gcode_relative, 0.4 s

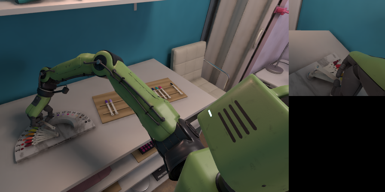R 513 -532 69, 2 -1 -100, 78 63 1, 0, tips 18 35 106, 19 56 108, 7 43 70, -10 40 63. Base. Camera 264 67 659, -26 -72 -64, -95 31 4

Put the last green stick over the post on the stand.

G91 G1 X-0.2 Y-2.0 Z-1.9 A-0.2 B-0.2 C-0.3 S0.0
